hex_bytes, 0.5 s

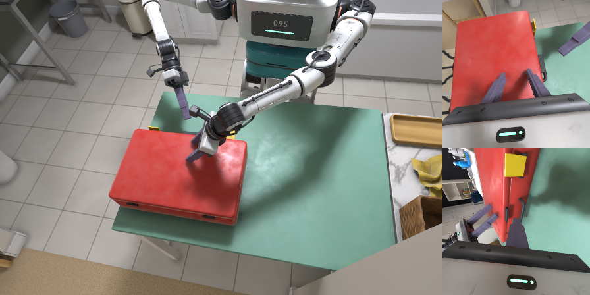R -206 825 628, 25 55 -80, 12 80 59, 0. L -175 808 469, -56 82 11, 19 0 98, 60. Base. Camera 932, -8 86 50, 100 9 0

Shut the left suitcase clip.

4D28CF95D7F06737FEFFF800800800800800800889800800800
